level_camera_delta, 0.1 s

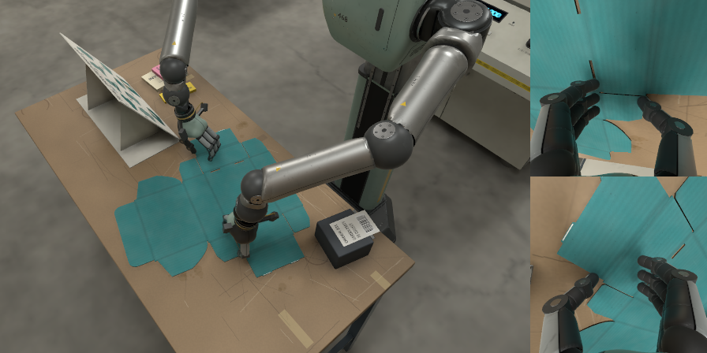R -196 1026 900, 23 97 -9, 91 -25 -35, 57, tips 0 -39 145, 23 35 147, 0 36 147, -23 36 147. L -70 1027 571, -19 97 16, 28 21 -94, 55, tips 0 37 145, 23 -36 147, 0 -36 147, -23 -36 147. Base. Camera 1053, 1 79 61, 100 -1 0

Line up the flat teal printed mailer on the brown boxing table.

R502503507501500499501t500499501i500501500m500501500r500501500 L500503506502502500499t500499500i500500500m500500500r500500500
